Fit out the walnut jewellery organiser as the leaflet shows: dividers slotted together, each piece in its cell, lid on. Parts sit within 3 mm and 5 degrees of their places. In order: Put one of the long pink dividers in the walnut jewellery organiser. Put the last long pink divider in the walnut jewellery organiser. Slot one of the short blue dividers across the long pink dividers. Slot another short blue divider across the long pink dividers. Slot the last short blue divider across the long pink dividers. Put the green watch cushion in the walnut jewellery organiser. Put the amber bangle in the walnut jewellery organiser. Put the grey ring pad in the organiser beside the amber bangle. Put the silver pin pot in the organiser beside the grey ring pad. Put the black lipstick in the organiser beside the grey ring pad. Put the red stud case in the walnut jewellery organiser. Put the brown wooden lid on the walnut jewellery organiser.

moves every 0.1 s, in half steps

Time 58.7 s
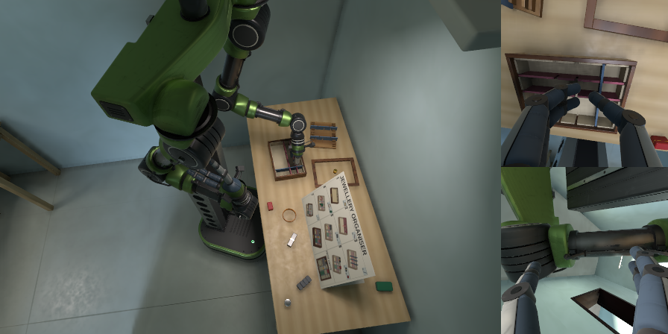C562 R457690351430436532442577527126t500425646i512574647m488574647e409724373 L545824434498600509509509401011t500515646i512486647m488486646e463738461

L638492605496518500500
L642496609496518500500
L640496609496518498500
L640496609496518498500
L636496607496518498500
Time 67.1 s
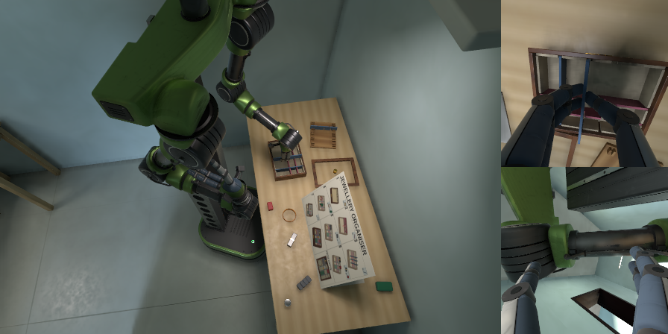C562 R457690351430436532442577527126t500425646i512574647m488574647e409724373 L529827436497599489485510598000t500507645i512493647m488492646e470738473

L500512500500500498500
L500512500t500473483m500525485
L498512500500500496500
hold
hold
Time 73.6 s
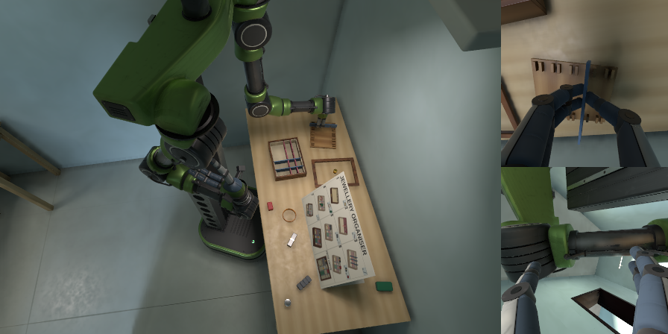C562 R458690351430436532442577527126t500425646i512574647m488574647e409724373 L579826485499600496510504599000t500507644i512493646m488493646e498743456

L398454422496486502500t500473483
L380472409494484504500
L372484403494482504500
L370490401492482504500
L368494401492482504500
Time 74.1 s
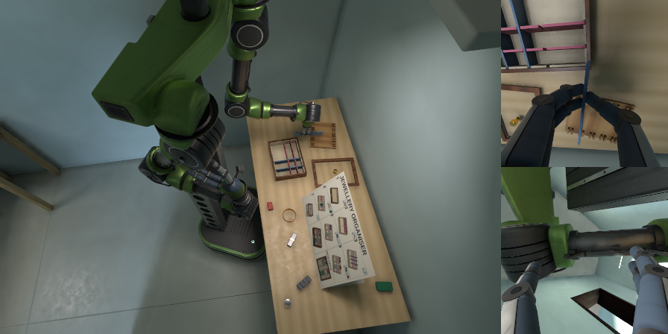C562 R457690351430436532442577527126t500425646i512574647m488574647e409724373 L555821467499600492499508600000t500507644i512493646m488493646e476741455

L368496401492482504500
L370496403492482504500
L380498409492482502500
L396500424492486502500
L425510446494490502500
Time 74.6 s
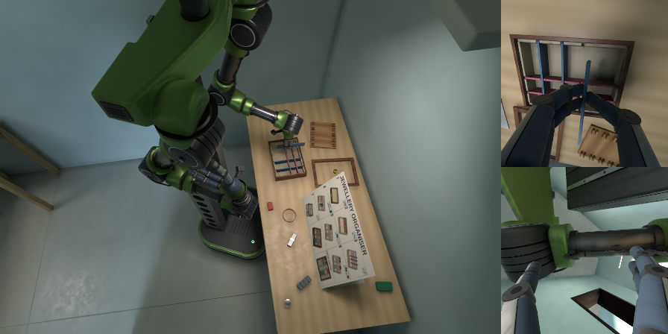C562 R457690351430436532442577527126t500425646i512574647m488574647e409724373 L531820449499599488487512598000t500507644i512493646m488493646e459736467

L453518467496494502500
L476524481
L490524492498498502500
L498518496
hold
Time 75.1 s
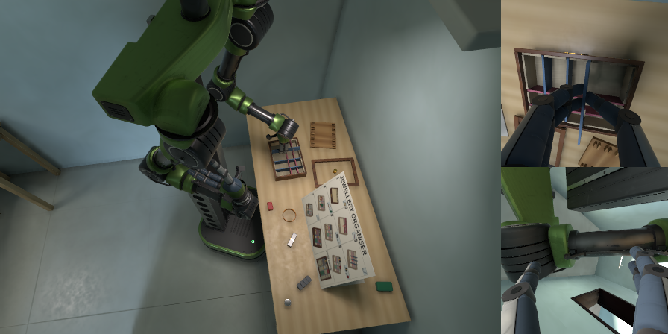C562 R457690351430436532442577527126t500425646i512574647m488574647e409724373 L527824446498599486485513598000t500507644i512493646m488493646e459735472

hold
hold
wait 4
L502502500502498502500
L502506500502498504500
L504510500t500474484i500525486m500523487
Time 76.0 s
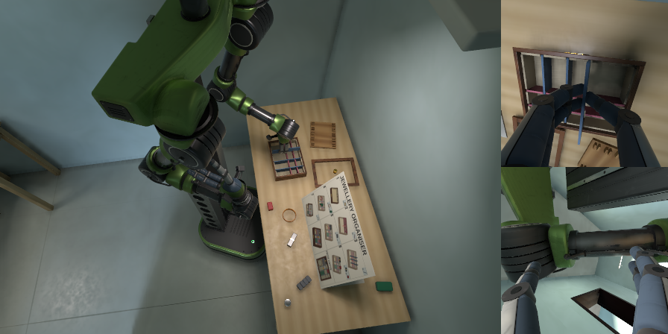C562 R457690351430436532442577527126t500425646i512574647m488574647e409724373 L527825446497599487484513598000t500507644i512493646m488493646e460735472

L502512500
L504510500
hold
L502506500
L502506500
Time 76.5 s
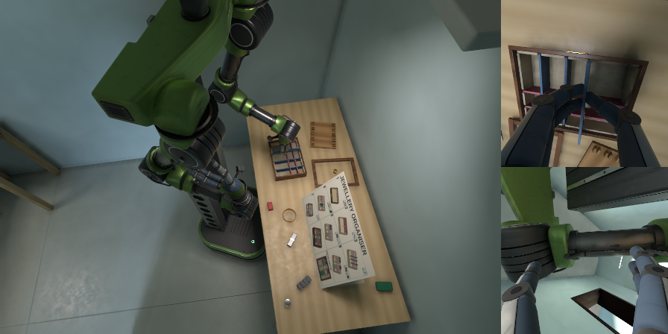C562 R457690351430436532442577527126t500425646i512574647m488574647e409724373 L528827446496599487484512598000t500508644i512493646m488493646e461736471

L502510500
L502512500
L502514500500500498500
L500512500
L500510500500500496500
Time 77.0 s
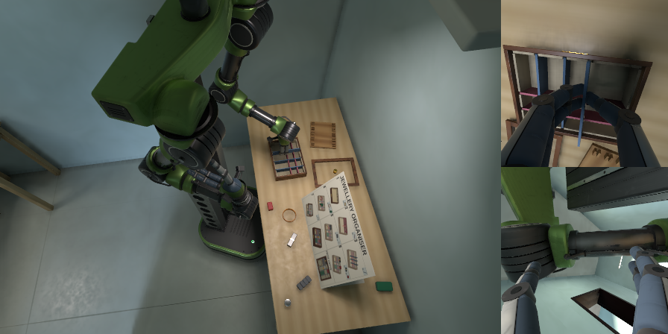C562 R457690351430436532442577527126t500425646i512574647m488574647e409724373 L528829446497599487484512598000t500508644i512493646m488493646e462736470

L498508500
hold
hold
hold
L500504500
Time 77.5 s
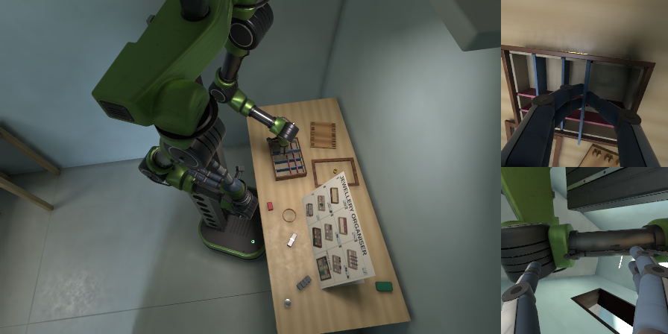C562 R457690351430436532442577527126t500425646i512574647m488574647e409724373 L528830446498599487484513598000t500508644i512493646m488493646e462736471

L500510500500500498500
L502516498
L502518498
L502518500502500498500
L500516500
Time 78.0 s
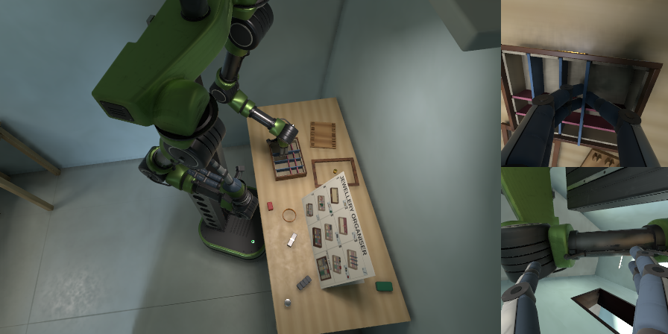C562 R457690351430436532442577527126t500425646i512574647m488574647e409724373 L528833446499599487484512598000t500508644i512493646m488493646e463736471

L500516500
L502516500t500480489i500520489m500518490
L502512500500502500500t500493497i500507497m500506497
Lt500501500i500499500m500499500
Lt500502500i500498500m500498500
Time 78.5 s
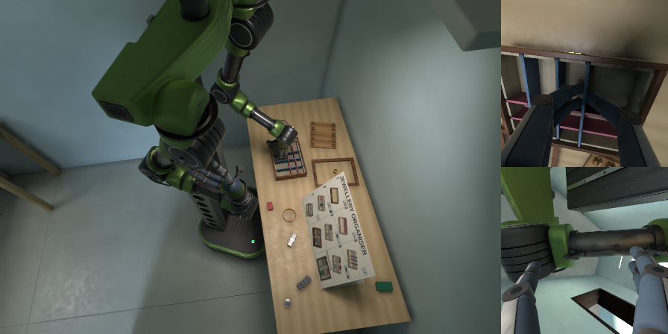C562 R457690351430436532442577527126t500425646i512574647m488574647e409724373 L528835446500599488485512598001t500510644i512492647m488491646e464737471

L500502500t500503500i500497500m500497500
Lt500503500i500497500m500497500
hold
Li500497500m500498500
Lt500501501i500497500m500498501
Lt500502501
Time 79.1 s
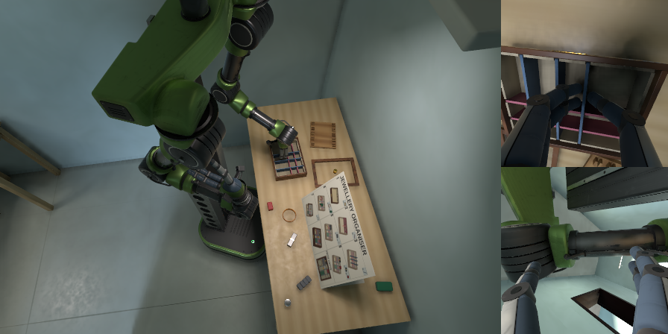C562 R457690351430436532442577527126t500425646i512574647m488574647e409724373 L528835446500599488485512598009t500513645i512487647m488487646e464737471

hold
Lm500499500
L500498500
L500492500
L500484500t500504500i500496500m500496500
L500474500t500513500i500488500m500488500
L500464498t500520500i500481500m500480500
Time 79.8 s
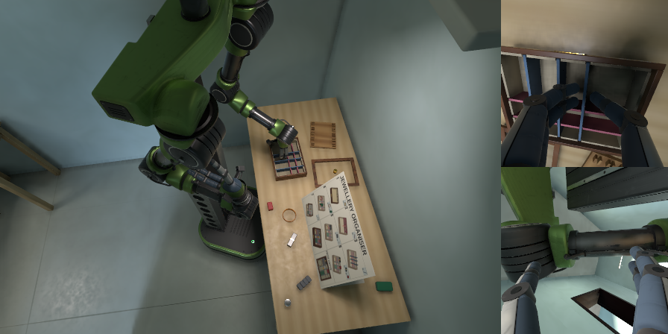C562 R457690351430436532442577527126t500425646i512574647m488574647e409724373 L528833446500599488485512598020t500519645i512482647m488483647e463736471

L496454498502498500500
L490450496
L472456495504494500500
L456466491508490500500
L442480489510488500500
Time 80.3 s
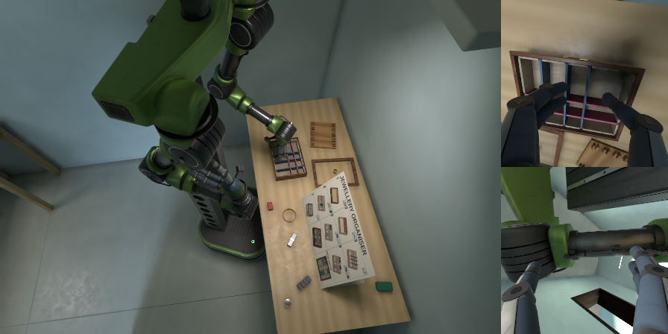C562 R457690351430436532442577527126t500425646i512574647m488574647e409724373 L524825445500599490482510598052t500535645i512467647m488466647e460734476

L434490489512486500500
L436496491510486500500
L442498493510488500500
L450500493508490502500
L460500493508492502500
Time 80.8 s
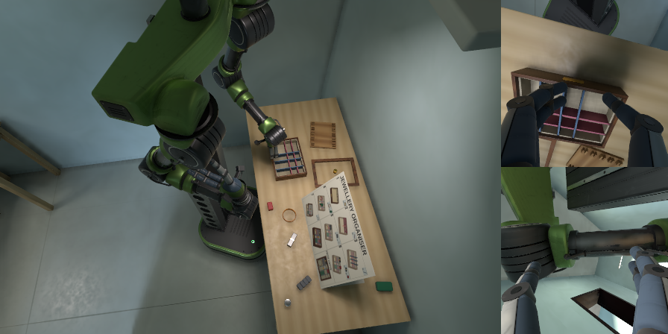C562 R457690351430436532442577527126t500425646i512574647m488574647e409724373 L512824443501600497474503597052t500535645i512466647m488466647e466732488

L468500493506494502500
L478500496
L486498498
L492500500500498502500
L498500500
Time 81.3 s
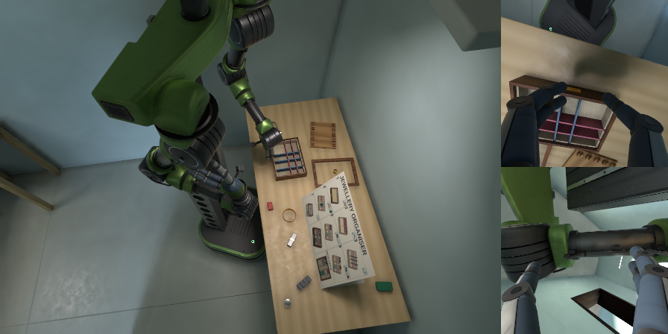C562 R457690351430436532442577527126t500425646i512574647m488574647e409724373 L508823443501600500471500596052t500535645i512466647m488466647e470732492

hold
hold
hold
B501498498
B506494492
